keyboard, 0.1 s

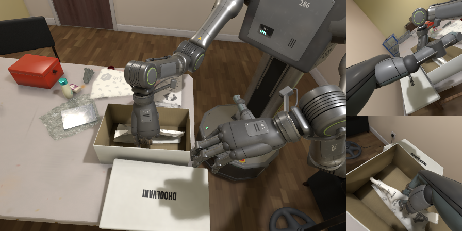R -36 587 441, 0 94 34, 14 34 -93, 1, tips 17 43 148, 25 60 149, 5 65 150, -16 68 147, -33 119 125. L 152 434 264, -17 98 0, 98 17 1, 83, tips 146 -24 50, 25 -124 148, 5 -125 149, -15 -125 145, -32 -83 130. Camera 1367, 5 74 67, 100 -7 0

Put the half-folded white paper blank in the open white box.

R> r8 k1 e2 z76 thumb 0 -6 -1 index -1 4 -1 middle 0 6 -1 ring 0 2 -1 little 0 -2 1 L> x1
